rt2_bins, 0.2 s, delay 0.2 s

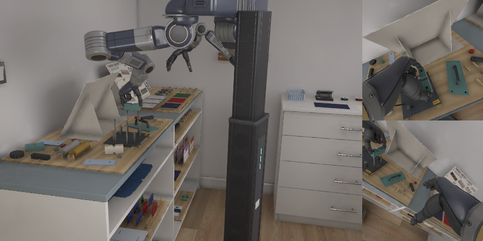R 387 -300 299, 0 0 -100, 94 34 0, 96, tips 15 -12 123, 21 106 124, 4 106 125, -13 107 122, -28 104 102. L 458 15 166, 1 -34 -94, -95 -30 9, 48, tips 13 -4 124, 16 -89 126, 6 -45 63, -10 -43 56, -22 -42 51. Base. Camera -606 1368 569, 49 -83 -27, -86 -51 1

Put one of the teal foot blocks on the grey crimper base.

0 128 128 128 128 128 128 0 128 128 128 128 128 128 128 128 128 128 128 128 128 128 128 128 128 126 128 128 128 169 128 128 128 128 128 128 128 128 128 128 128 128 128 128 128 128 128 128
